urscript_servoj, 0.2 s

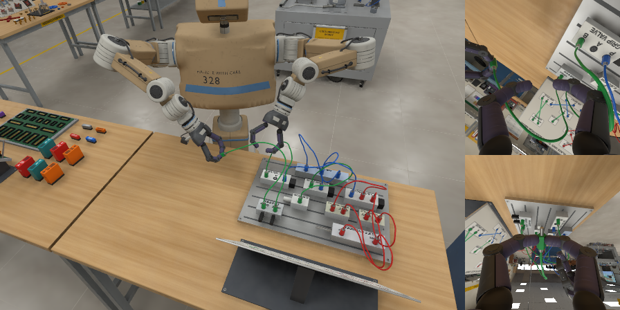R joints 120 19 -127 103 -20 12 17, 441 -17 182, 16 60 -79, -96 26 0, 7, tips 0 -13 129, 0 10 130. L joints 111 42 -103 126 -50 -12 90, 425 120 190, 42 -47 -78, -1 86 -52, 31, tips 0 24 130, 0 -23 130. Torso joints 474. Base. Camera 1181 42 871, -73 -2 -68, 0 100 -4
servoj([2.0933, 0.3402, -2.2080, 1.7941, -0.3428, 0.2145, 0.2943]) # right
rq_move(241) # right
set_thumb([0.000, -0.013, 0.129]) # right
set_index([0.000, 0.010, 0.130]) # right
servoj([1.9328, 0.7306, -1.8010, 2.1950, -0.8735, -0.2017, 1.5790]) # left
rq_move(193) # left
set_thumb([0.000, 0.024, 0.130]) # left
set_index([0.000, -0.023, 0.130]) # left
set_torso([0.474])
set_base([0.000, 0.000, 0.0000])

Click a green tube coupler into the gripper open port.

servoj([2.0923, 0.3392, -2.2083, 1.7912, -0.3428, 0.2161, 0.2938]) # right
rq_move(255) # right
set_thumb([0.000, 0.002, 0.118]) # right
set_index([0.000, -0.012, 0.114]) # right
servoj([1.8462, 0.7663, -1.7320, 2.1854, -0.7101, -0.1408, 1.4610]) # left
rq_move(192) # left
set_index([0.000, -0.024, 0.130]) # left
set_base([0.000, 0.000, -0.0001])
